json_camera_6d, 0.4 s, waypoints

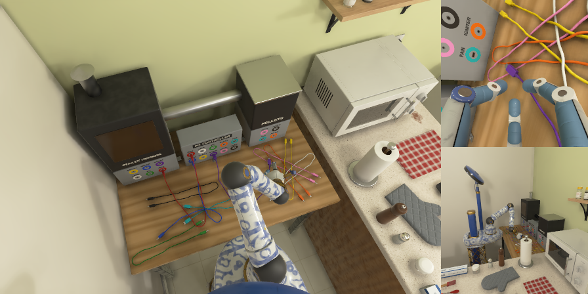R 260 115 1391, 4 -35 94, -2 94 35, 25, tips 0 -20 146, 18 11 147, -18 11 147. Base. Camera 1335, -1 -49 -87
{"arm": {"position": [0.260, 0.115, 1.391], "rotation": [0.999, 0.029, -0.032, -0.016, 0.936, 0.352], "gripper": 0.025, "thumb": [0.000, -0.020, 0.146], "index": [0.018, 0.011, 0.147], "middle": [-0.018, 0.011, 0.147]}, "base": [0.000, 0.000, 0.000]}

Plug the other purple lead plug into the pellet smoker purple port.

{"arm": {"position": [0.260, 0.115, 1.397], "rotation": [1.000, 0.008, -0.021, 0.000, 0.936, 0.352], "gripper": 0.024, "thumb": [0.000, -0.020, 0.146], "index": [0.017, 0.010, 0.146], "middle": [-0.018, 0.010, 0.147]}, "base": [0.000, 0.000, 0.000]}
